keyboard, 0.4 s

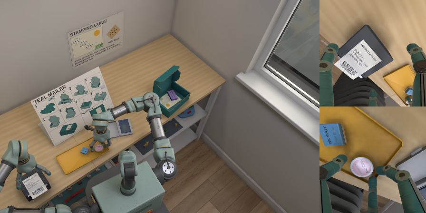R -163 1477 825, 0 100 -1, 78 0 63, 48, tips 0 -65 147, 13 8 147, -14 8 146. L -473 1386 595, 1 100 0, -52 0 86, 142, tips 0 82 147, 71 -41 147, -71 -41 147. Base. Camera 2360, 9 79 60, 99 -11 0

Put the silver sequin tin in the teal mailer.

R> a3 f6 s3 x1
